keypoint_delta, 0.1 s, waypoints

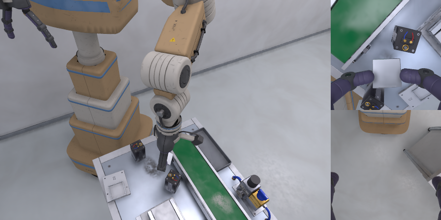R -389 345 571, 0 100 0, 96 0 -29, 126, tips 0 -74 146, 0 74 147. L 27 548 296, 1 100 -1, -26 0 -97, 31, tips 0 25 130, 0 -22 131. Camera 1461, 3 75 66, 100 -4 0

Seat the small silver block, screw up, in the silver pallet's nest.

R500500500 L521501503478498519462498493t500496498i500507497
